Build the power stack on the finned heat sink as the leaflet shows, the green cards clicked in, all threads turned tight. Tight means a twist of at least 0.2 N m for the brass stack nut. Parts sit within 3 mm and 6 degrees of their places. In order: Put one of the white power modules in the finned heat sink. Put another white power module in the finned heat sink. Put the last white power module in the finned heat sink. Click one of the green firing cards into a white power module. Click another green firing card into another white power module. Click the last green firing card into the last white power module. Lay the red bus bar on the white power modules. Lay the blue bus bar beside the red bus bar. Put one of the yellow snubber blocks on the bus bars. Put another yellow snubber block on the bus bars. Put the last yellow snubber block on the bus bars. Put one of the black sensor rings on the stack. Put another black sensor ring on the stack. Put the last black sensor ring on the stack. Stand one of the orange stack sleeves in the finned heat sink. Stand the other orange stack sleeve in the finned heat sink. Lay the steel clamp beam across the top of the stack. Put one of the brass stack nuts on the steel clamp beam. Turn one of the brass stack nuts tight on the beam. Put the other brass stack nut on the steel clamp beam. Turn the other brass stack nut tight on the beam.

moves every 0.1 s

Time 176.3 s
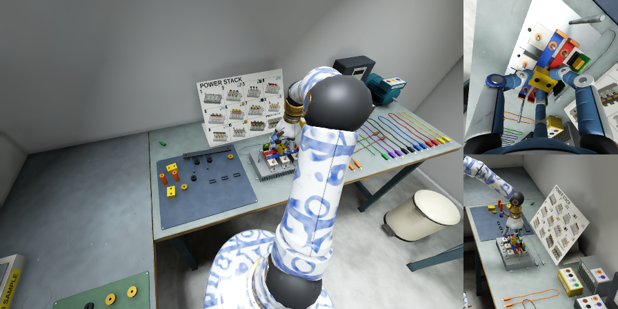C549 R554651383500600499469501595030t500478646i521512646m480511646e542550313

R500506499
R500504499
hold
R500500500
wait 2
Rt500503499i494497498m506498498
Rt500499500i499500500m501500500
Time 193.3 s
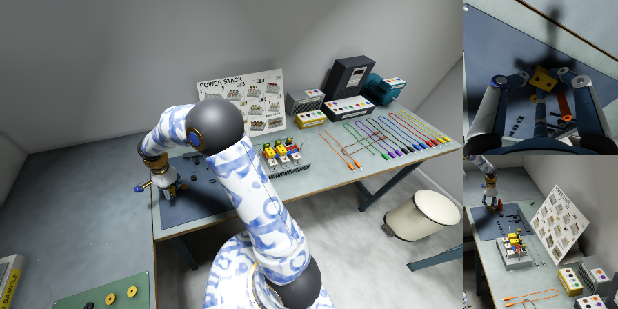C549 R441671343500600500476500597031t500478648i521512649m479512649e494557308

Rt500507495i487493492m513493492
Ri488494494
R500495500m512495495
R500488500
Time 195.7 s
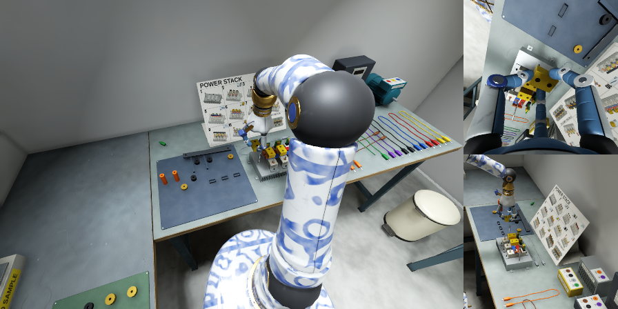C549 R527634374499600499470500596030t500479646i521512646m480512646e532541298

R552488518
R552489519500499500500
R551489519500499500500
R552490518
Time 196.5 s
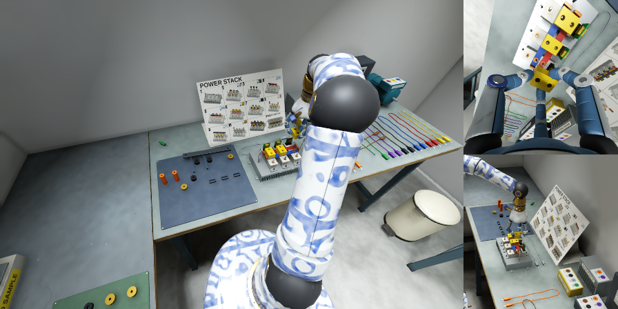C549 R566634388499600499468501595030t500479646i521512646m480512646e544550313

R503536501500499499500
R499528500
R499517500t500506498i487496495
hold
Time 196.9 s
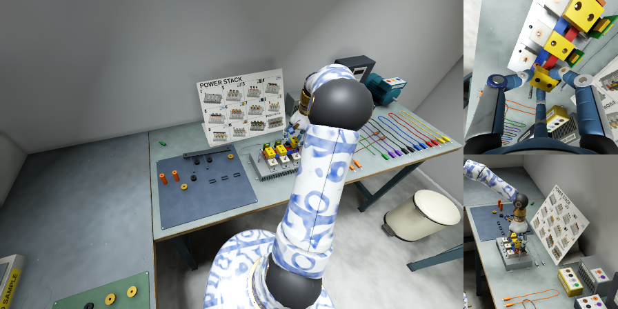C549 R567647388500600499467501594030t500479646i521512646m480512646e546553316

hold
hold
hold
hold
R500503498499501501500
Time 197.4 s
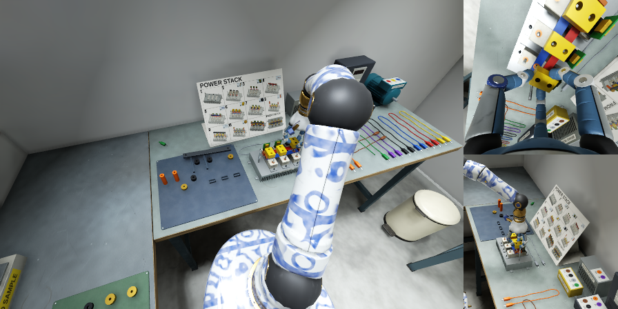C549 R567647388500600499467501595030t500479646i521512646m480512646e545553316

R501506496498502502500
R501507497
R500506499
R499505500
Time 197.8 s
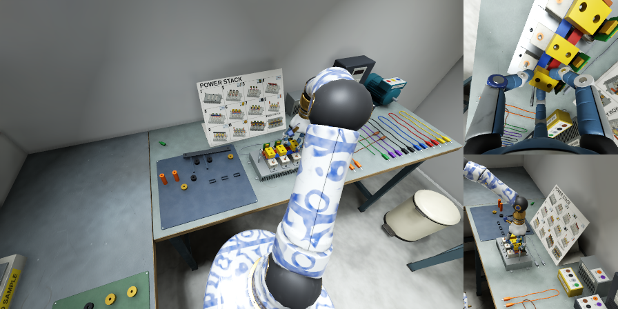C549 R567650387499600497469502595030t500479646i521512646m480512646e546554317

R500506500
R500506500
R500506500
R500504500
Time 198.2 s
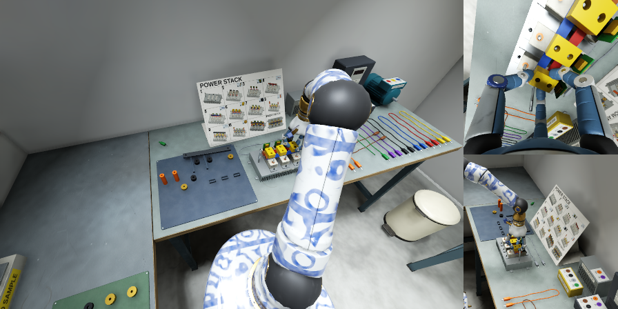C549 R567652387499600498469502595030t500479646i521512646m480512646e546554318

Rt500505498i486496495m513496495
hold
hold
hold
Rt500503499i493498497m506498498
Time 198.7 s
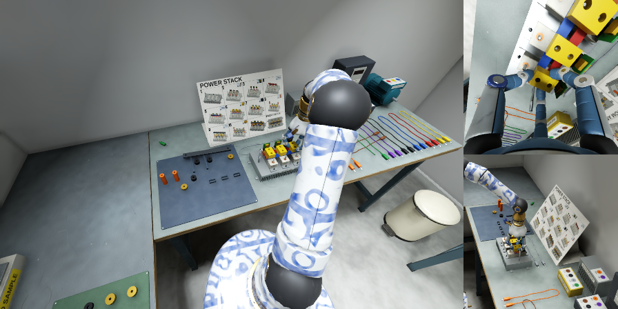C549 R567652387499600498469502595030t500478646i521512646m480512646e546554318

Rt500499500i499500500m500499500
Ri501500500m499500500
Rt500498500i501501500m498501500
Rt500498500i501501500
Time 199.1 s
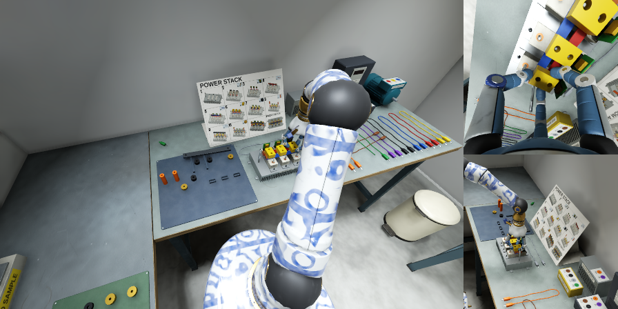C549 R567652387499600498469502595033t500476646i524513647m480512645e546554318

Rt500497500i501502500m497502501
R500501500t500497500i502502499m495503501
Ri502503499m494504501
Ri501501500m493504502
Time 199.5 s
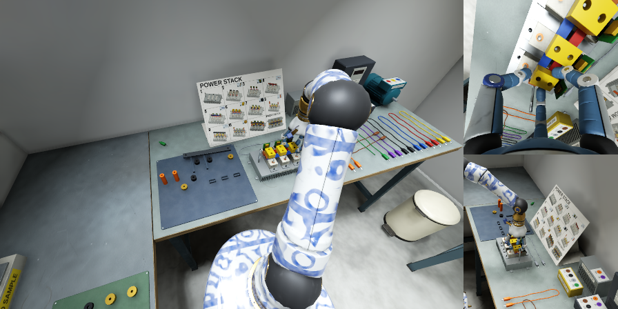C549 R567652387499600498469502595038t500474646i526515646m478513645e546554318

Rt500499500i499500500
R500497500i499499500m494504502
R500489500t500499500
R500483500t500498500m497501501
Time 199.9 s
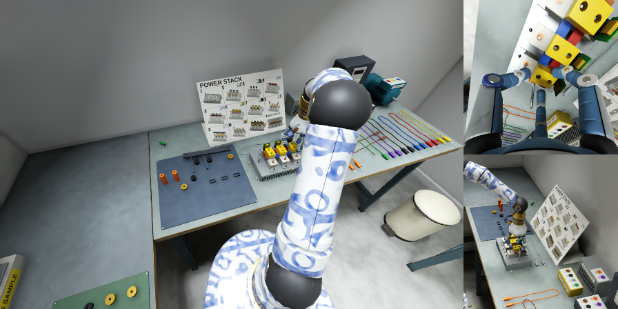C549 R567649387499600498469502595043t500473646i525515646m473517647e546554317

R500481500m501499500
R500490500m502498499
R500504500
R500511500
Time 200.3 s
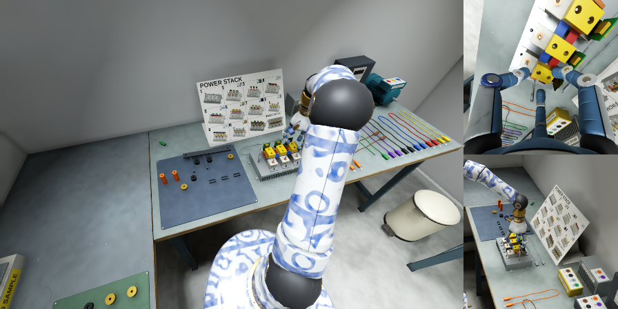C549 R567648387499600497469502595042t500471646i525515646m474515646e546553316

R500508500
hold
hold
hold
R500489500t500504500i496498500m503498500
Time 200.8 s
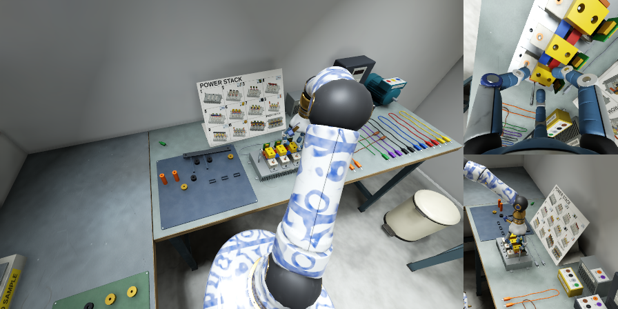C549 R567649387499600497469502595042t500471646i525515646m474515646e546553317

R499477500
R494465498m503498500
R485461496t500501500m501500500
R468474492t500504499i495497498m505497499
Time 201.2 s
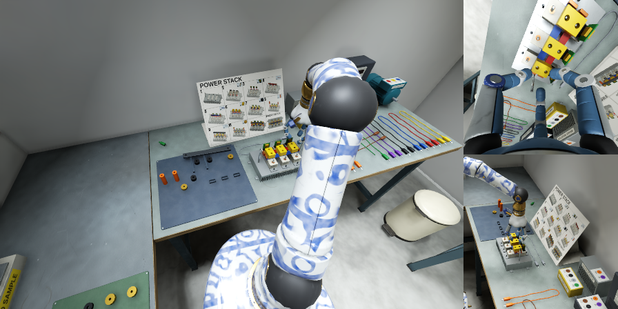C549 R564636387499600498469502595034t500475646i521513646m477513646e544550312

R452492489500500500500t500499500i500499500m500500501
R445506488t500503499i496497499m504498499
R444512487t500499501i502501501m500500501
R445515487
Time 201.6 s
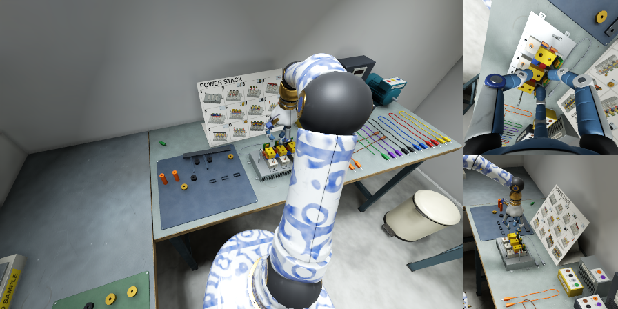C549 R543637382499600498469501595029t500477646i519511646m480512646e536545307

R445515487
R445514487
R444514488501499500500
R444514488
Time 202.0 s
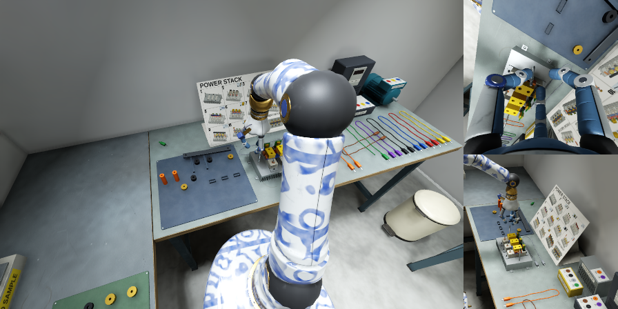C549 R520643376499600499469501595032t500476647i521512646m479512647e529544304

R445514487
R445514487
R445515487
R445514487
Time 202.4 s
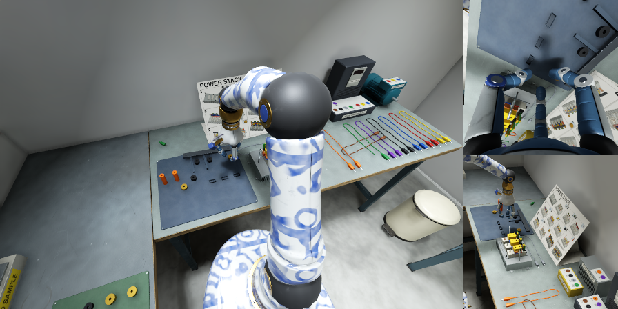C549 R497649371500600499468501595032t500476647i521512646m479512647e522545305

R445514487
R445514488
R446516488e479511510
R449520489501500500500
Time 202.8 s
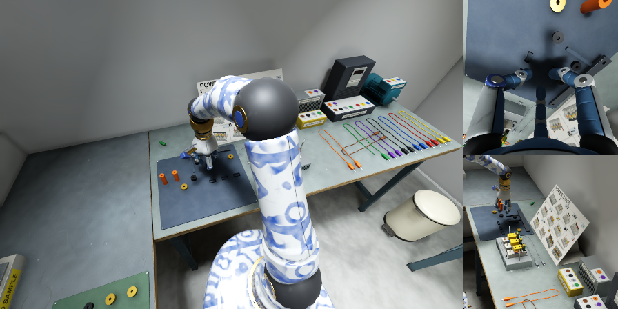C549 R474655366500600499468501595032t500476647i521512646m479512647e512549308

R456523490
R469524493
R484521496
R494512498
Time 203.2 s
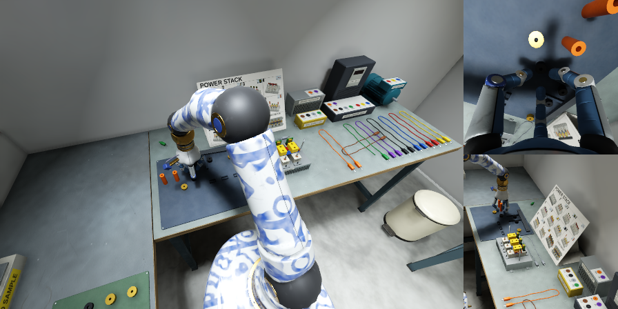C549 R461665362501600500468500595032t500476647i521512646m479512647e504554312

R499504499
hold
hold
hold
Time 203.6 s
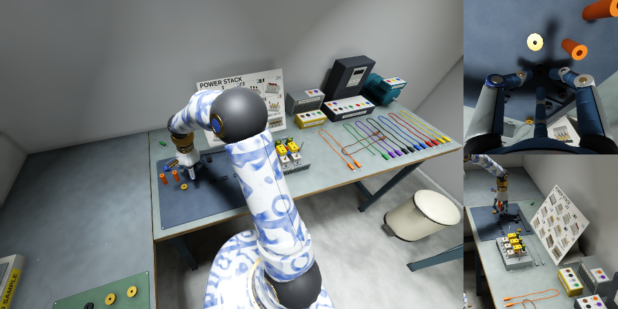C549 R460666362500600500468500595032t500476647i521512646m479512647e504555312

R500504499500499500500
R501510499
R501514499
R501514500
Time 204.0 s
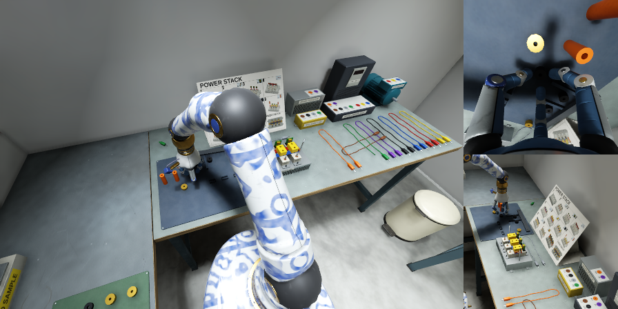C549 R461669362500600500467500595032t500476647i521512646m479512647e503556313

R500512500
R500509500
hold
hold
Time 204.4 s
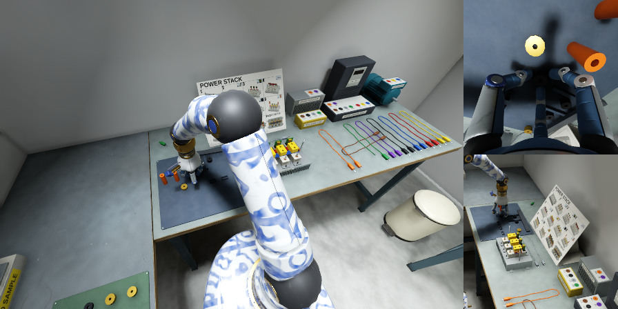C549 R461673362500600500467500594032t500476647i521512646m479512647e502557315

hold
R500500500t500505500i496498500m505497500
hold
Rt500506500i496498500m505497500
Rt500505500i496498500m505497500
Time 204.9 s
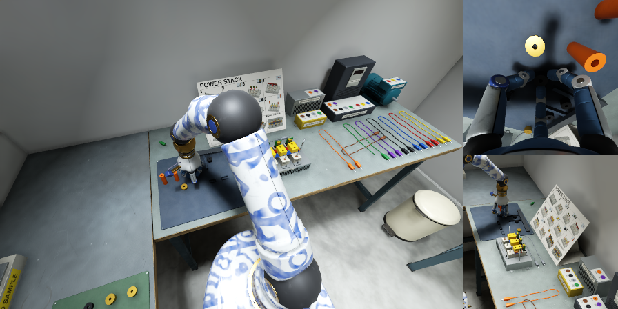C549 R461673362500600500467500594023t500481647i518510646m483510647e502557315

Rt500505500i496498500m505497500
Rt500501499i498499500m501499499
Rt500504498i496497498m505497497
Rt500507496i492495495m509495494
